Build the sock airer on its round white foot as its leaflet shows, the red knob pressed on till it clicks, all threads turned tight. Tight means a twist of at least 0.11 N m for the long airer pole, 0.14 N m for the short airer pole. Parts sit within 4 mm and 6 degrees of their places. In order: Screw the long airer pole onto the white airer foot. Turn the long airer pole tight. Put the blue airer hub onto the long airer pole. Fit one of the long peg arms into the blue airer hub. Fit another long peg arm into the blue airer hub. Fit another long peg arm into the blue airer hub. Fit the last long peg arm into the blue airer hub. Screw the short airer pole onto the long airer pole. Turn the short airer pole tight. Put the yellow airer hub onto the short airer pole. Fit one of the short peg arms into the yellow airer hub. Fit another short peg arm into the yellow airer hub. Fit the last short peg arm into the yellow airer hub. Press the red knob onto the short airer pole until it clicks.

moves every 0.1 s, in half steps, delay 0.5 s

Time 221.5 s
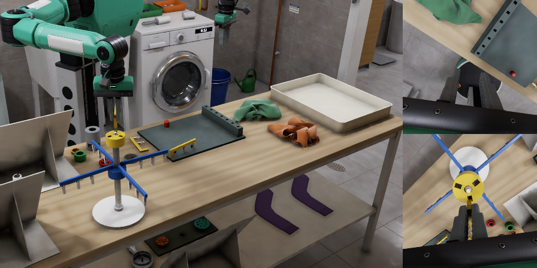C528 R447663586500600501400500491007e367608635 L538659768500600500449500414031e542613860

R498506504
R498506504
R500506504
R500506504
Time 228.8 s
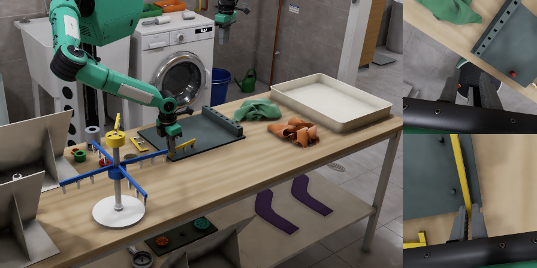C528 R486737668511599507557500418007e402637639 L538659768500600500449500414031e542613860

R498448502
R498460502
R500472502
R500486502
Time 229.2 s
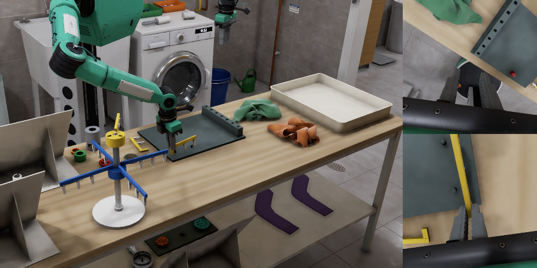C528 R487731668511599507557500418007e401634638 L538659768500600500449500414031e542613860

hold
R498498502
hold
hold
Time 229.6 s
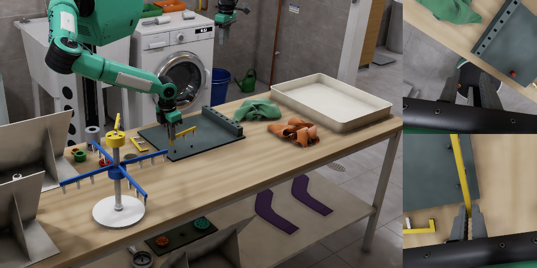C528 R487722668511599507557500418007e399630637 L538659768500600500449500414031e542613860

hold
R498498500
R498500498
hold
R498498502
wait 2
R506504506
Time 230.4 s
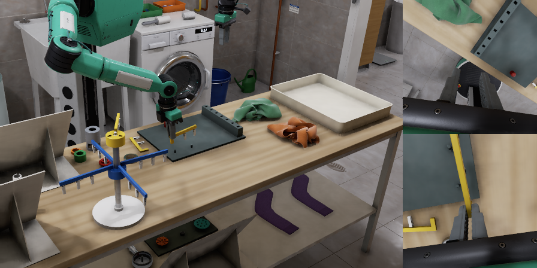C528 R486722667511599507557500418007e399630637 L538659768500600500448500414031e542613860

R515514513502500498500
R512530512
R504548504502500496500
R500548502
R496534500e510514506
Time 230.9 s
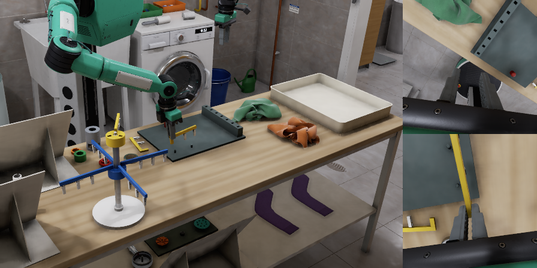C528 R487722668511599507557500418007e400630637 L538659768500600500449500414031e542613860

R496518500500500498500
hold
R498498502
hold
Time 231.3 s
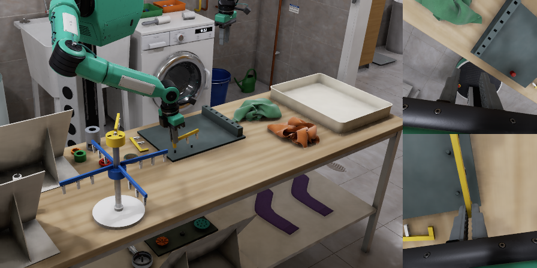C528 R489731669513599509557500418007e402635639 L539659768500600500449500414031e542613860

hold
R498500502
R498504502
R500508500
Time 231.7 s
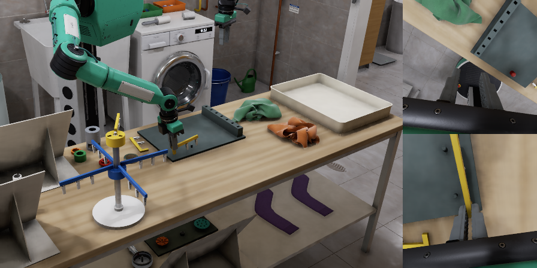C528 R489734669514599509557500418007e403636639 L538659768500600500448500414031e542613860

R500508500
R498506502
R498506502
R498506502
R498506502
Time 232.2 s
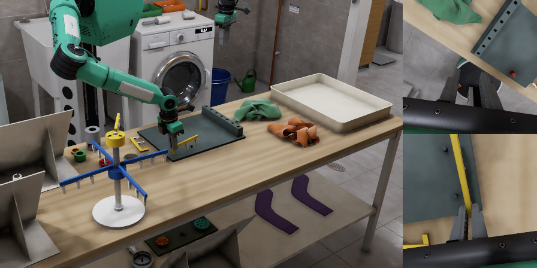C528 R489735669514599509557500418007e403636639 L538659768500600500449500414031e542613860

R498508502
R498498502
hold
R500498500
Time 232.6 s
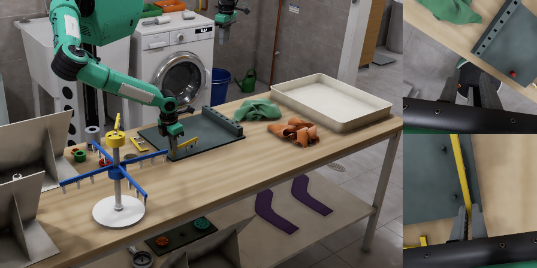C528 R489737669514599509557500418007e403637640 L538659768500600500449500414031e542613860

hold
hold
hold
R498498502500500500513
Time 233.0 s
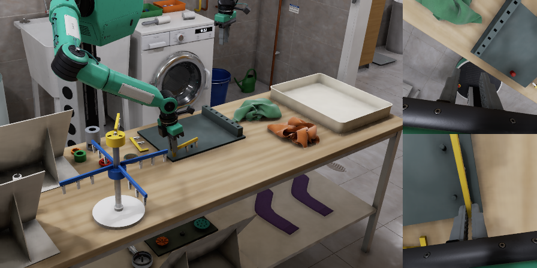C528 R489737669514599509557500418007e403637640 L538659768500600500448500414031e542613860

hold
hold
hold
R498494500
R496484500
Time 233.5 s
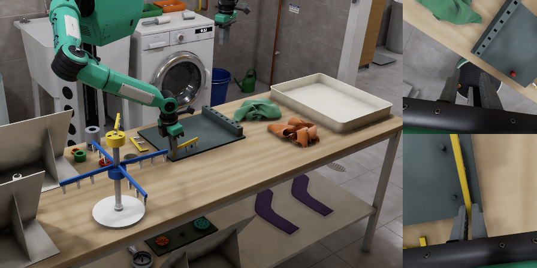C528 R489737669514599509557500418007e403637640 L538659768500600500449500414031e542613860

R494470498500500500508
R492454496
R488444492498500502500
R484444493498500504500
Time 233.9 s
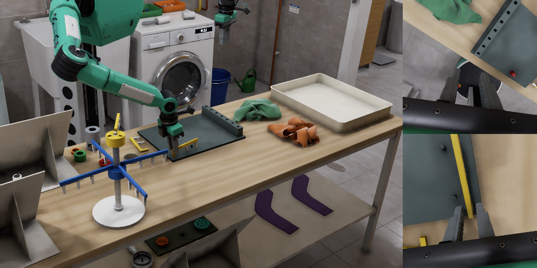C528 R489737669514599509557500418020e403637640 L538659768500600500449500414031e542613860

R486460493498500504500
R490486494
R494502498
hold
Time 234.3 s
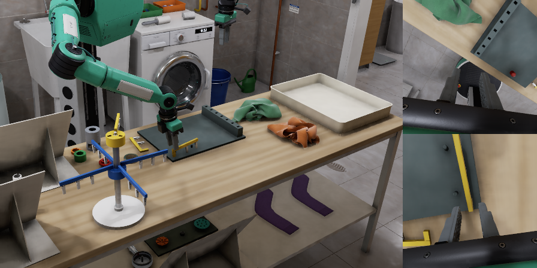C528 R487728668513599508557500418028e400633638 L538659768500600500448500414031e542613860

R498500500
hold
hold
R504512506
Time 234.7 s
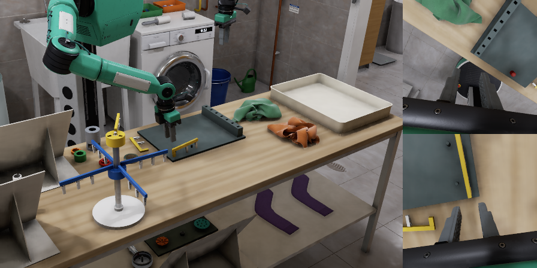C528 R485723667511599508557500418028e397631637 L538659768500600500449500414031e542613860

R510526510
R512538512
R510544510
R506540506e522518509
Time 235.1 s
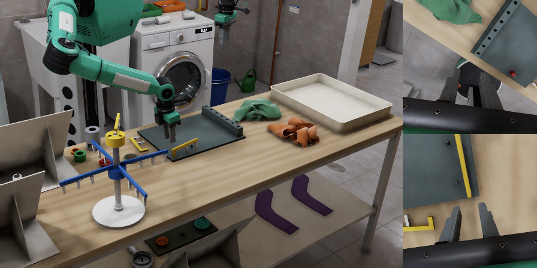C528 R485724667511599508557500418028e397631637 L538659768500600500448500414031e542613860

R502530504e518512507
R500518504
R498510504
hold
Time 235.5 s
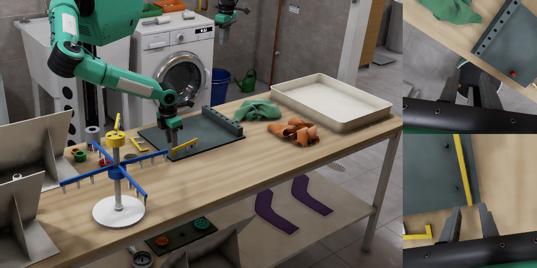C528 R488732668511599508557500418028e402635639 L538659768500600500449500414031e542613860

hold
R500498500500500500472
hold
hold
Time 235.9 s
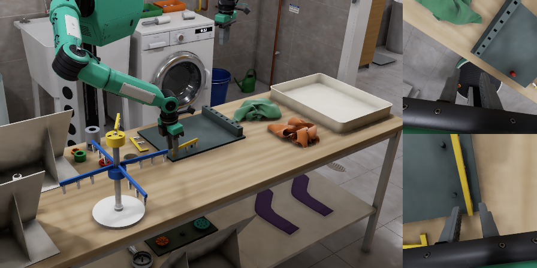C528 R488737669511599508557500418028e404637640 L538659768500600500448500414031e542613860

hold
hold
R498492502
R498484502
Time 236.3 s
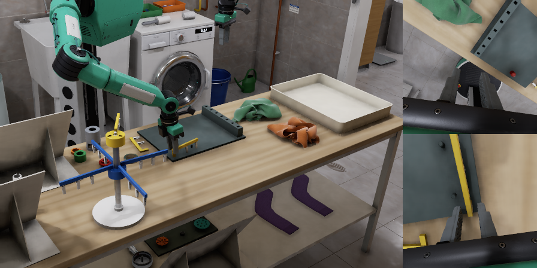C528 R488737669511599508557500418007e404637640 L538659768500600500449500414031e542613860

R498470500
R498458500
R498450502
R498448502
R498456502
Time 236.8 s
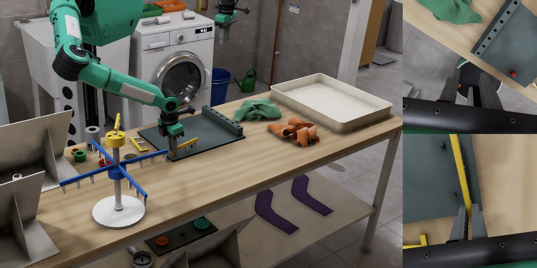C528 R488735669511599508557500418007e404637640 L538659768500600500449500414031e542613860

R498470502
R498482502
hold
hold
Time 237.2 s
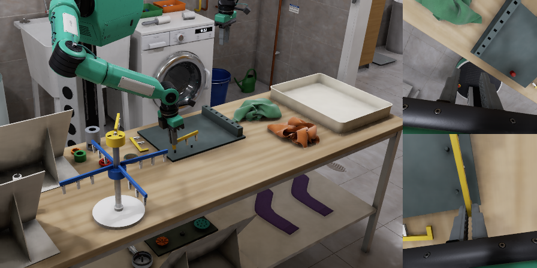C528 R488725669511599508557500418007e401632638 L538659768500600500448500414031e542613860

hold
R512504512
R527512521
R531530523498500500500
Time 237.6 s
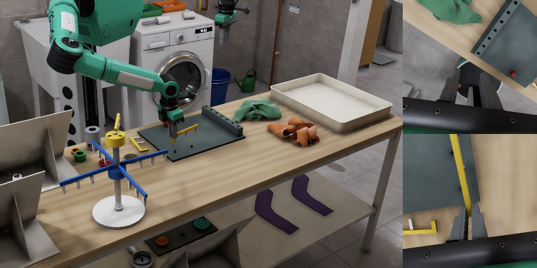C528 R488722669511599508557500418007e400630638 L538659768500600500449500414031e542613860

R527544519e547522518
R517544513
R504532506
R500514502
R498502502
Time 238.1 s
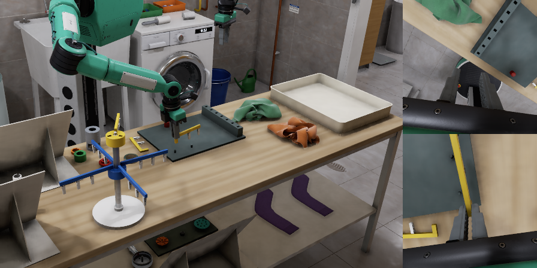C528 R492724671511599508557500418007e406633639 L538659768500600500449500414031e542613860

R498498502
hold
hold
R498502500
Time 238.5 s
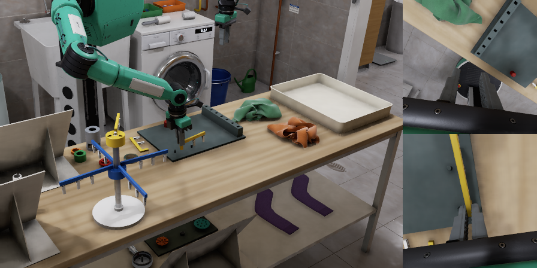C528 R495733674511599507557500418007e411636641 L538659768500600500448500414031e542613860

R498506500
R498508502
R498506502
R498506500
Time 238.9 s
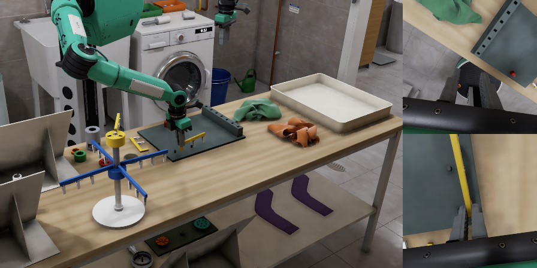C528 R495733674511599507557500418007e411636642 L538659768500600500449500414031e542613860

R498506500
R498508502
R500508502
R500506500
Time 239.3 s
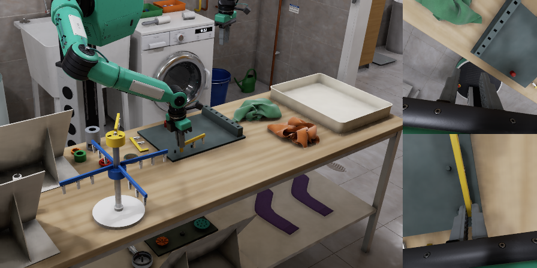C528 R495735674511599507557500418007e411637642 L538659768500600500449500414031e542613860

R498504500
R498498502
hold
hold
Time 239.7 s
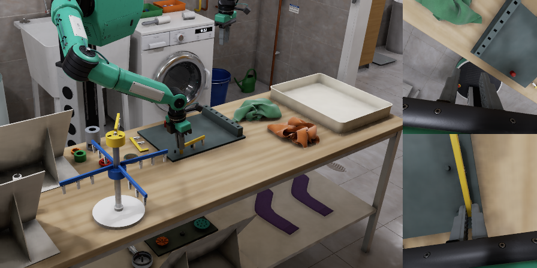C528 R495737674511599507557500418007e411639642 L538659768500600500448500414031e542613860

R498498500
hold
hold
R498498502500500500513
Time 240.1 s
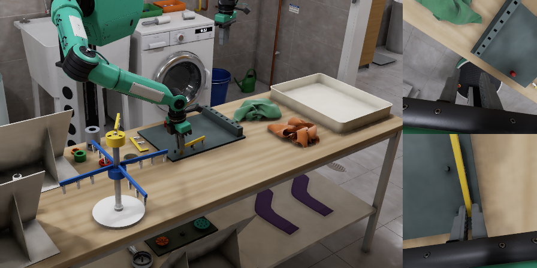C528 R496737674511599507557500418007e412639642 L538659768500600500448500414031e542613860

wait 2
R498498500
R498496500
R496484500
R494470498500500500508
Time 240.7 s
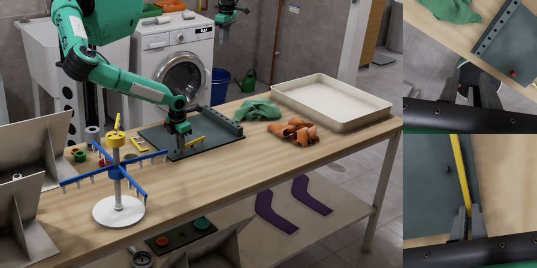C528 R495737674511599507557500418019e411639642 L538659768500600500448500414031e542613860

R488452494
R480440489
R467440479
R461454476
R469484481
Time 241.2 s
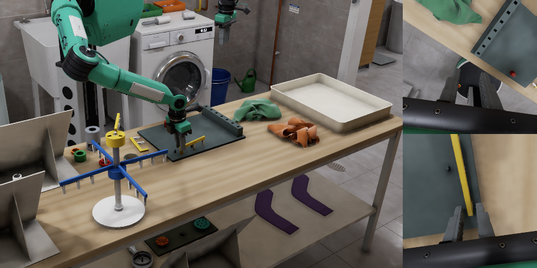C528 R495734673511599507557500418023e410637642 L538659768500600500448500414031e542613860

R484508491
R492510496
hold
hold
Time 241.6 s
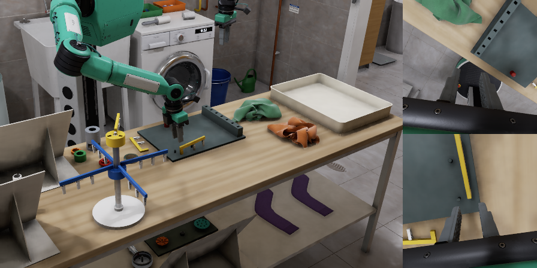C528 R489722669511599507557500418028e401631638 L538659768500600500449500414031e542613860

R498498502
R500496502
R506488506
R514482511
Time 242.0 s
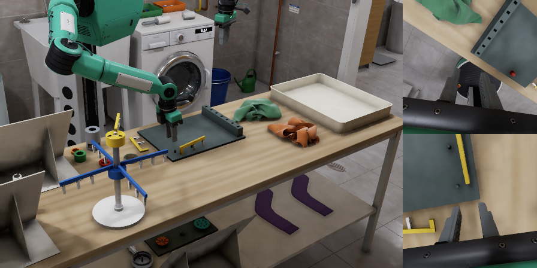C528 R487724668511599507557500418028e399631637 L538659768500600500449500414031e542613860

R525488521
R531498525
R525508521
R512512512
R504506504
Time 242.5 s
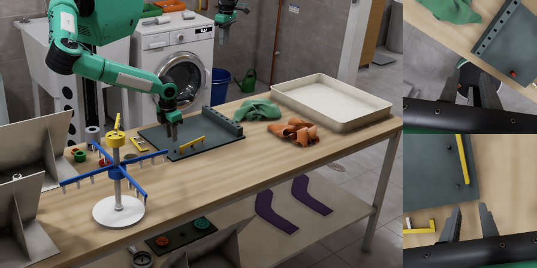C528 R488722668511599507557500418028e401631638 L538659768500600500449500414031e542613860

hold
R498498502
hold
R498502502e508496502
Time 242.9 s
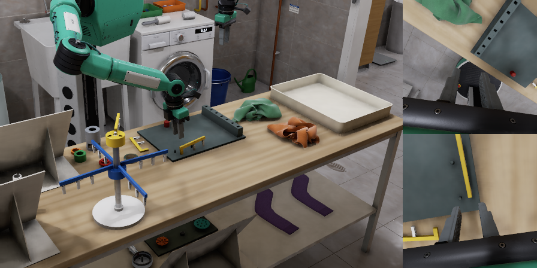C528 R494723673511599507557500418028e407632639 L539659768500600500448500414031e542613860

R500514502
R504526504
R504540506
R504544504
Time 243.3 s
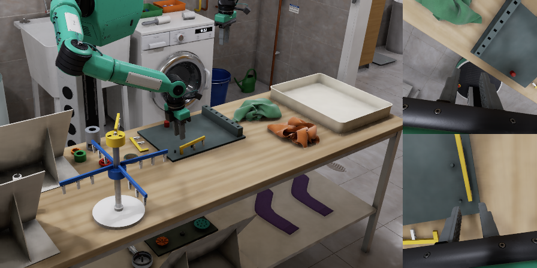C528 R494723673511599507557500418028e407633640 L538659768500600500448500414031e542613860

R502540504
R502528504
R500518504
R500508502
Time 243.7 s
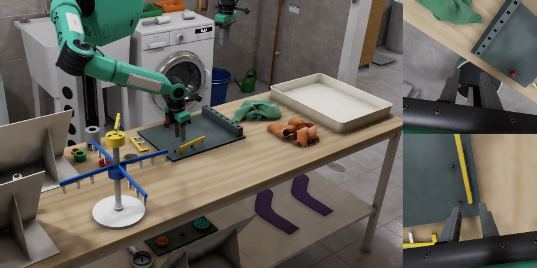C528 R495728673511599507557500418028e409635641 L538659768500600500449500414031e542613860

hold
hold
R498498502500500500472
hold
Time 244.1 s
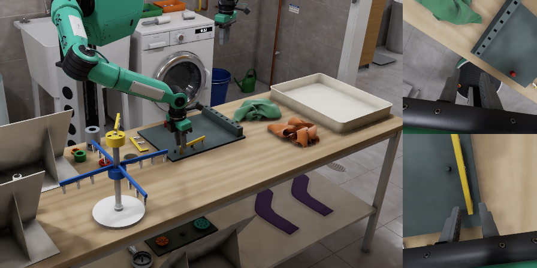C528 R496736674511599507557500418028e411639642 L538659768500600500448500414031e542613860

hold
hold
hold
R498492500
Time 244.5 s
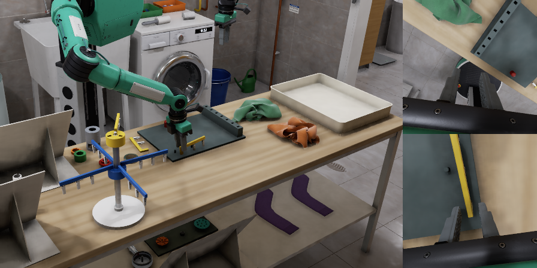C528 R496737674511599507557500418027e412639642 L538659768500600500448500414031e542613860

R498482500
R498468502
R498458502
R498450500
R498448500
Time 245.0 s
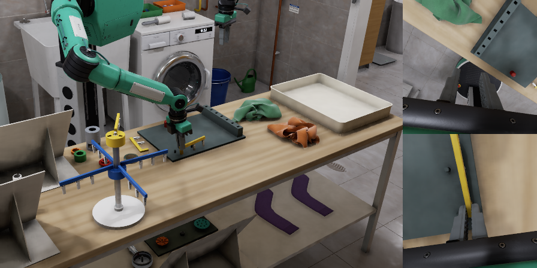C528 R496737674511599507557500418007e411639642 L538659768500600500449500414031e542613860

R498456502
R498470502
R498484500
hold
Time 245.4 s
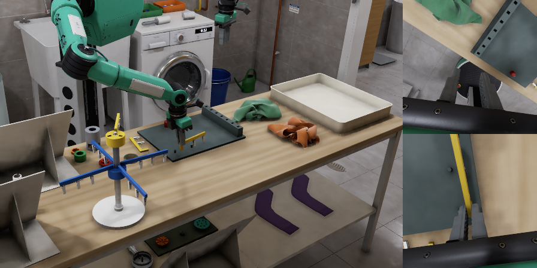C528 R496728674511599507557500418007e410635641 L538659768500600500449500414031e542613860

hold
R496480496500504500500e502486498
R494460488500506500500
R485444471500510502500
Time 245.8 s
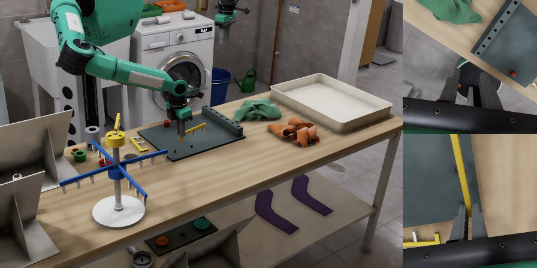C528 R496721674511599507557500418007e408632640 L538659768500600500449500414031e542613860

R476434455500514502500
R472426439500520502500
R465428427500524504500
R463430419500524504500
